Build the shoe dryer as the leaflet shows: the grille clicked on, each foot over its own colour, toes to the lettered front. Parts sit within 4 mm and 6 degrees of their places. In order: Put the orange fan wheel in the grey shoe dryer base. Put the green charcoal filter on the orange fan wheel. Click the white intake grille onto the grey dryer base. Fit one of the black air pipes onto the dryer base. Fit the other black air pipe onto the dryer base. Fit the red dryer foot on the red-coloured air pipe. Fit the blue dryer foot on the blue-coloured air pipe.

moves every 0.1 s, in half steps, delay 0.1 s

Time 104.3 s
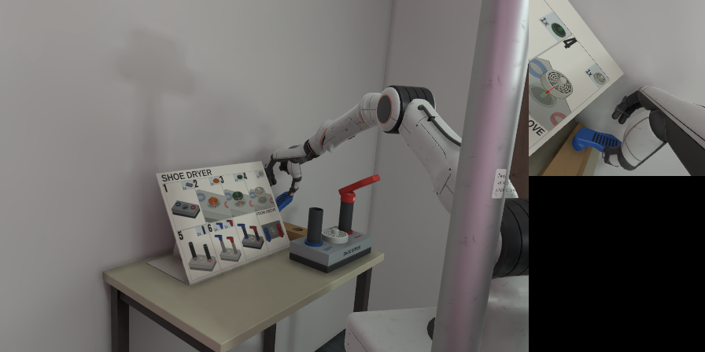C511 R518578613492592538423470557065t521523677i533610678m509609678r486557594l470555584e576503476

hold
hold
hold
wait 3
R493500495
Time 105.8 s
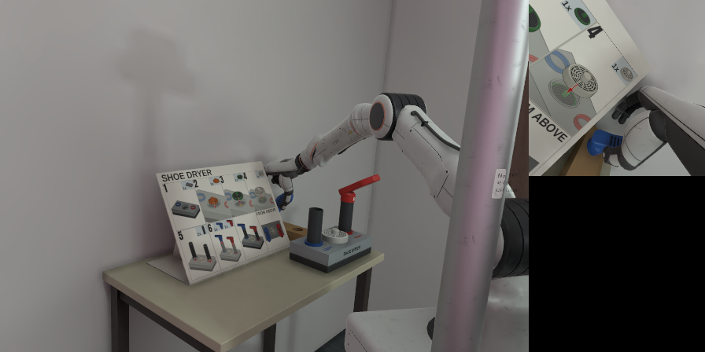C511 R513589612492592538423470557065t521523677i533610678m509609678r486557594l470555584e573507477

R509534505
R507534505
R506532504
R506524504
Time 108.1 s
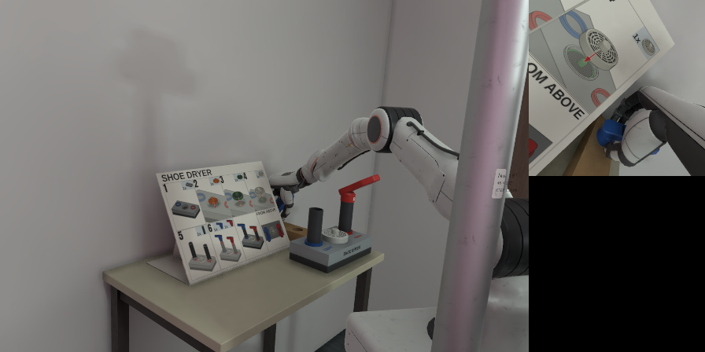C511 R514600614492592538423470557045t521532677i534596678m509600678r486557594l470555584e573514481

Rt502525494i499491497m499489496r500500496l501500496
Rt503527493i499488497m499488496r500500496l501501496
Rt502527493i499487497m500487496r500500496l501501496
Rr500500496
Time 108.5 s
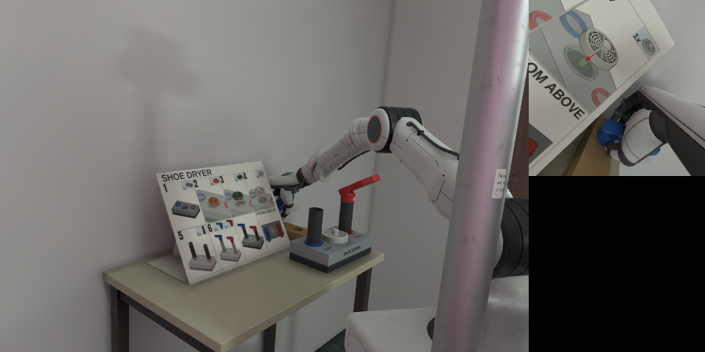C511 R515601614492592538423470557041t521535677i534596678m509598678r486557590l470556581e573514481

Rr500501496l500501497
Rm499488496r500501496l500501497
R501494497
R501486497r499501496l500501497
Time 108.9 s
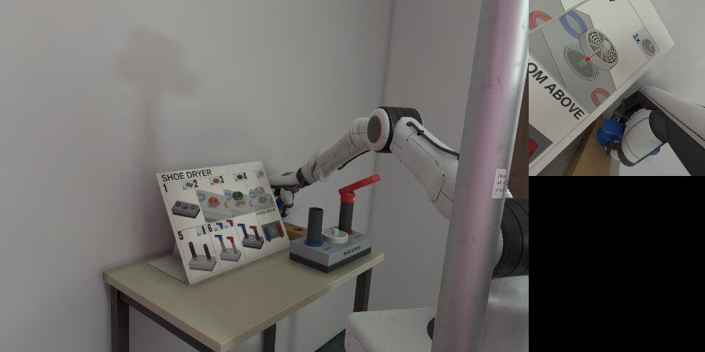C511 R514600614492592538423470557041t521534677i534596678m509598678r486558585l470558577e573514481

R502472499
R502460499r499501497l500501497
R504454498
R505458497r500502498
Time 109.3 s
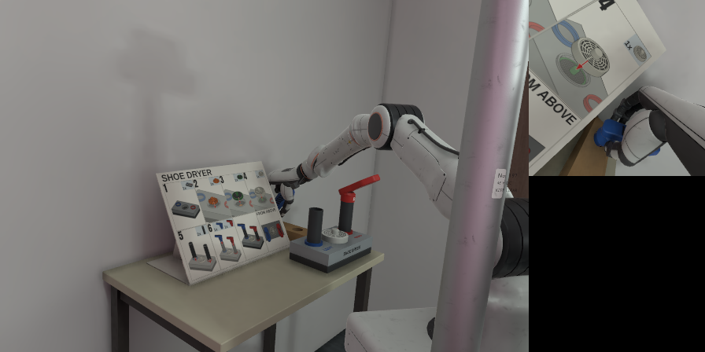C511 R514596614492592538424470557041t521534677i534596678m509598678r486558582l469559574e573512480

R510456497
R516448497500504500500
R522432496498508501500
R528414493500514500500
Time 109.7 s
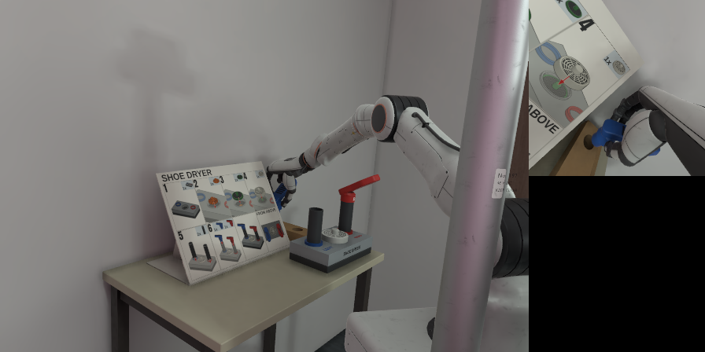C511 R516586614492592538424470558041t521534677i534596678m509598678r486560580l469559572e574507478

R531406492500518500500
R532400489500520500500
R535400485499520498500
R535398481501520497500
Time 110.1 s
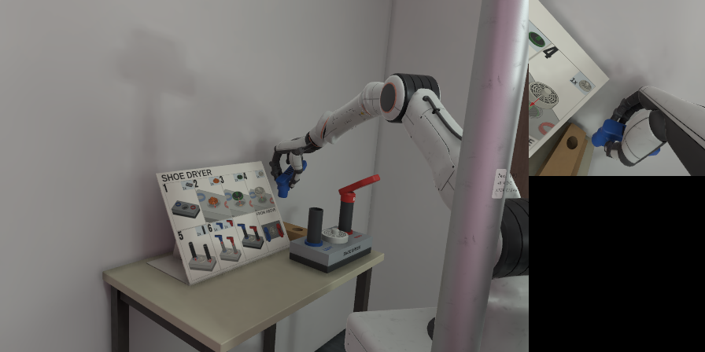C511 R523567613496592539432469567041t521534677i534596678m509598678r486560580l469559572e576495471

R533398477501522497500
R531400472499522498500
R529400468499522498500
R529402464499524498500
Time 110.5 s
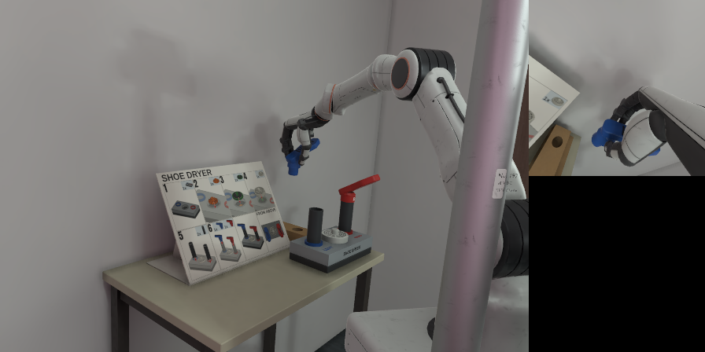C511 R530546608502592539443469577041t521534677i534595678m509598678r486560580l469559572e578484461

R529406453498526496500
R527410445500526496500
R522416434501526497500
R519426424499528498500
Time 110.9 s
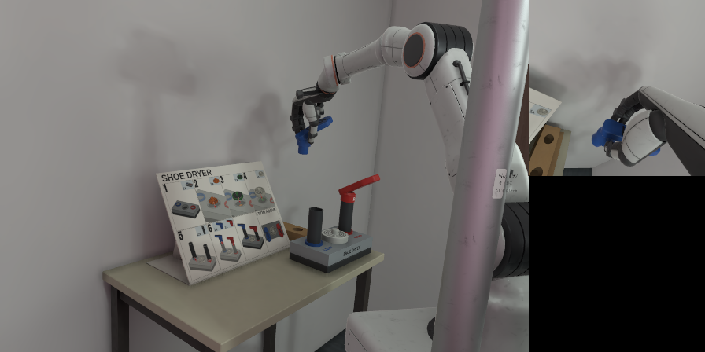C511 R537526599510592538458469586041t521534677i534595678m509598678r486560580l469559572e579474449

R516444413498528496500
R511462404498530496500
R506484397496532497500
R502506397496534497500
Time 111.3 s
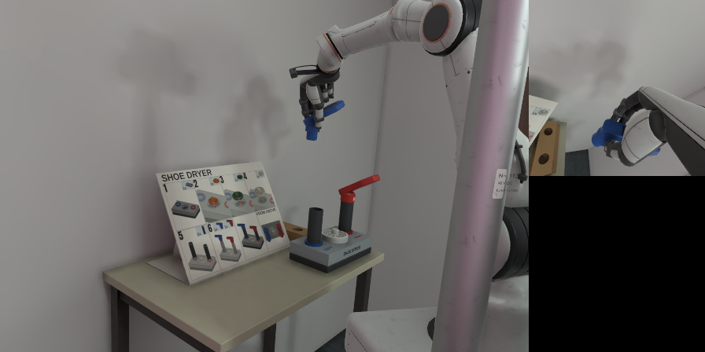C511 R541514580518592536477469592041t521534677i534595678m509598678r486560580l469559572e581465432

R500528402497536495500
R500544411497536495500
R500556420496538497500
R500564436496538497500
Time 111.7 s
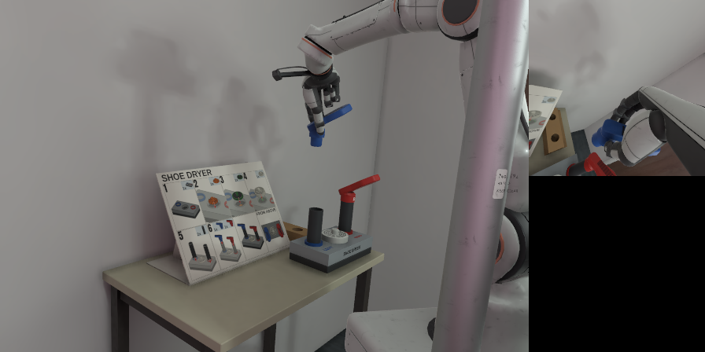C511 R541518560527592530502468595041t521534677i534595678m509598678r486560580l469559572e582461420

R499570447496538495500
R500572458495538498500
R501572469495538498500
R500572478496536497500
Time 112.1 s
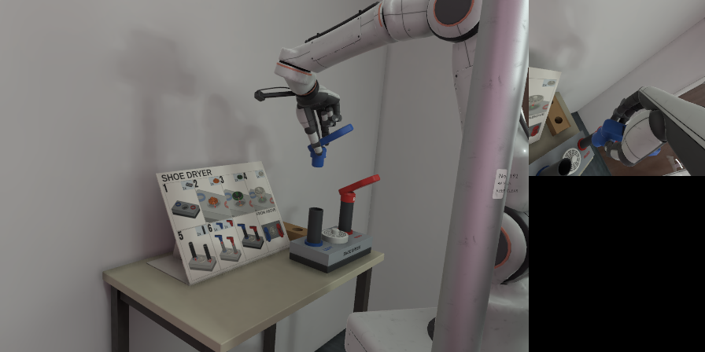C511 R541532548534592521528469591041t521534677i534595678m509598678r486560580l469559572e577462422

R499572485496536497500
R501566488496534497500
R501562493496528497500
R502556495497518499500
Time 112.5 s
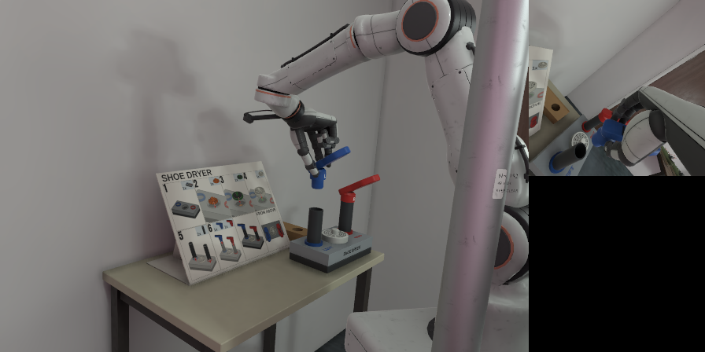C511 R541547544539592510551470581041t521534677i534595678m509598678r486560580l469559572e568468431

R503546496500510500500m500489497r500501499
R503530496500504500500
R503516496
hold
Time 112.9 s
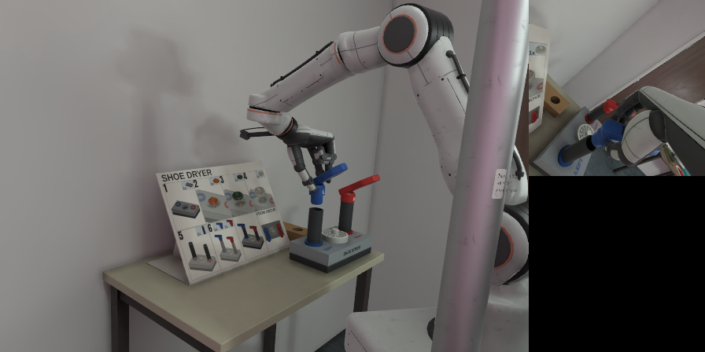C511 R541557543540592506558470576041t521534677i534596678m509598678r486561580l469559572e563472437

hold
hold
R502498499
hold
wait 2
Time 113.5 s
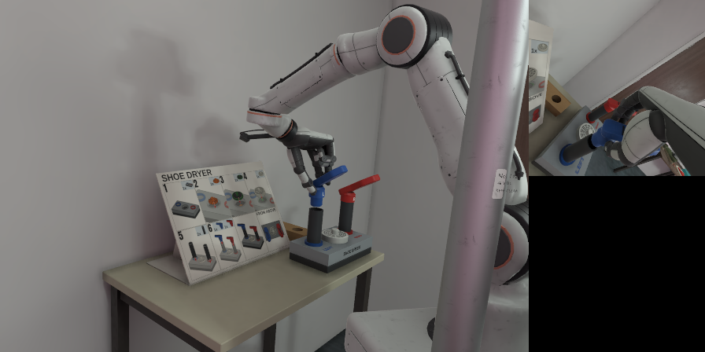C511 R541559543540592506558470576041t521534677i534596678m509598678r486561579l469559572e563472437

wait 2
R504498498
hold
R504496498
R504496498
hold
R504498498
R506500499499500503500
R509502500497500504500
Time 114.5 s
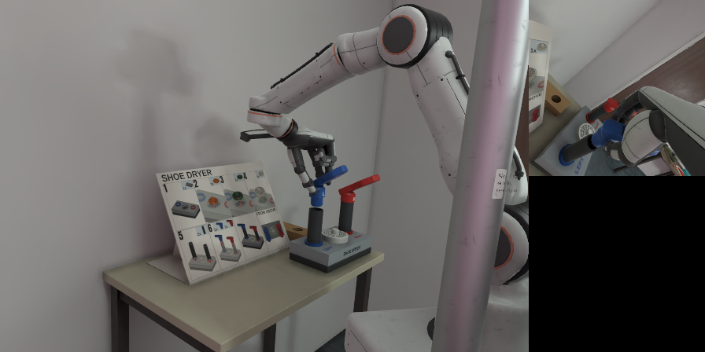C511 R542558543540592506558470576041t521534677i534596678m509598678r486561579l469559572e563472437

R509504500
R506506499499500503500
R504508498
R503508496
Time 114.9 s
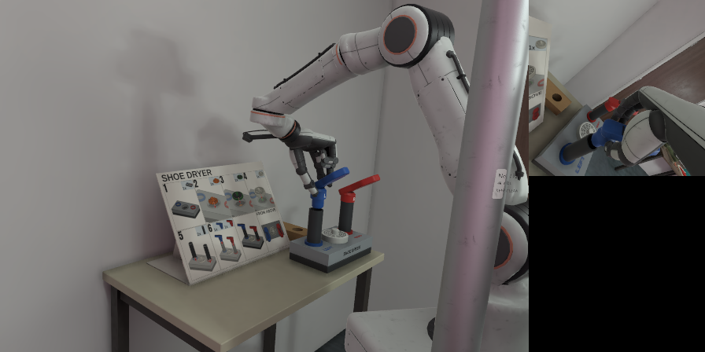C511 R543560543538592504558473576041t521534677i534596678m509598678r486561579l469559572e564472437

R501508497
R501508497
R502508499
R504508498
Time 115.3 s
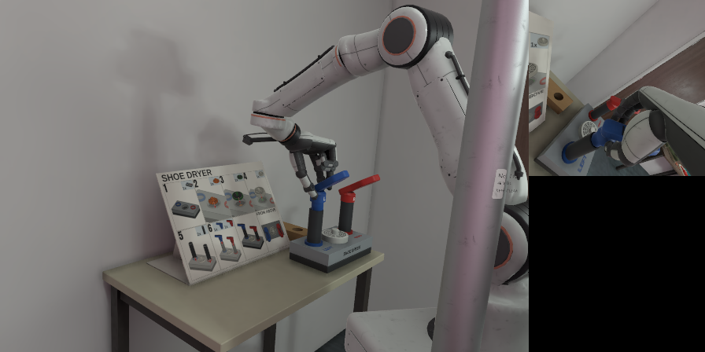C511 R543562543538593504559473576041t521534677i534596678m509598678r486561579l469559572e564472437

R504508498
R502508499
R500508500
R500508500
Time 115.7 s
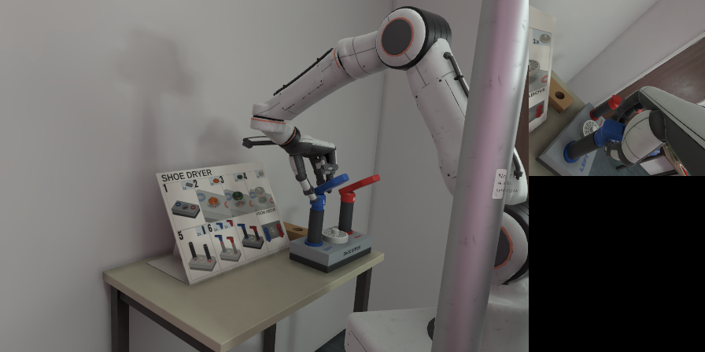C511 R543564543538593504558473576041t521534677i534596678m509598678r486561579l469559572e563473438

R501508497
R501508497
R502508499
R502508499
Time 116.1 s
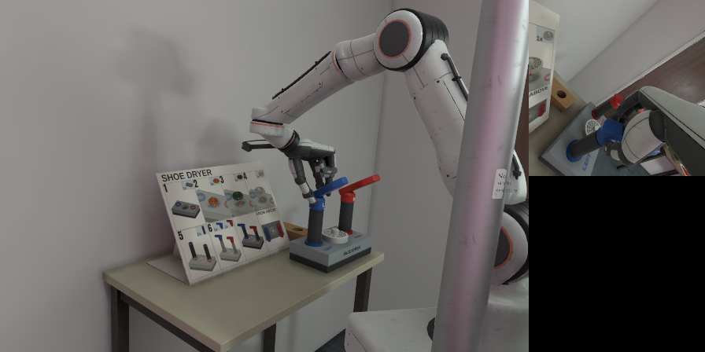C511 R542567543538593504559473576041t521534677i534596678m509598678r486561579l469559572e562473439

R502508499
R502508499
R504508498
R504498498
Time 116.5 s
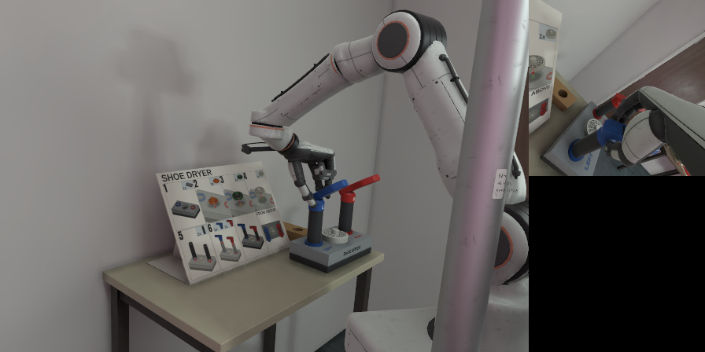C511 R542568544538593504558473576041t520535677i534596678m509598678r486561579l469559572e562474439

Ri498487496
hold
hold
hold
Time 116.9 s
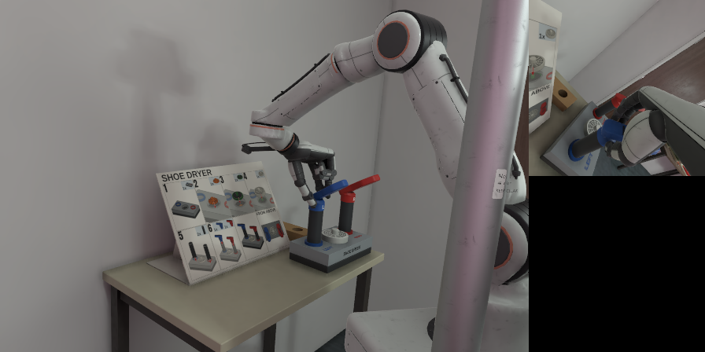C511 R542568543538593504559473576041t520535677i534595678m509598678r486561579l469559572e562474439

hold
Rt502513497i499494498m500494498
R502500499t500501500i500499500m500499500
Rt500499500i500501500m500501500
Rt500499500i500502500m500502500
R504500498t500499500i500502500m500502500
Rt500498500i500503500m500503500
Rt501492500i500508500m500507500r500500504l500498504
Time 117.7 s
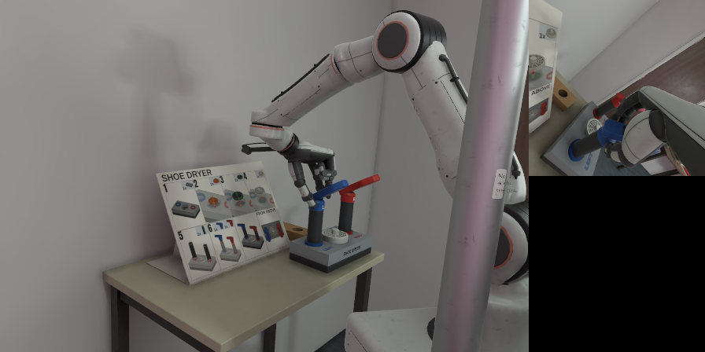C511 R542569544538593504558473576046t520532677i534598678m509601678r486561579l469559572e562474439

Rm500506500r500498505
Rt501496500r500497510l501498508
Rl501499506
R502494499t501498500i500504501m500503500r500500505
